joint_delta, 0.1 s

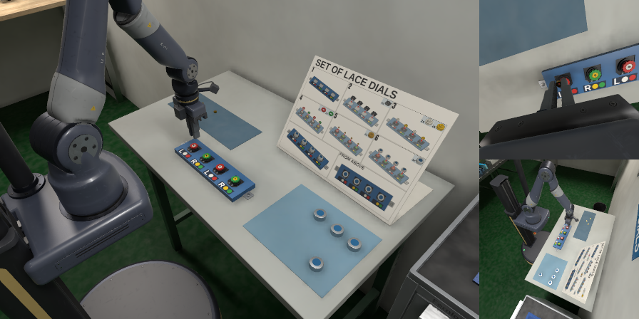R joints -15 38 108 1 33 13, 412 95 66, 1 1 -100, 1 -100 -1, 11. Torso joints 525. Base. Camera -6 -703 710, 45 61 -65, 77 -63 -6

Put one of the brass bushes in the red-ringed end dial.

R504497529500477496498 B500500500
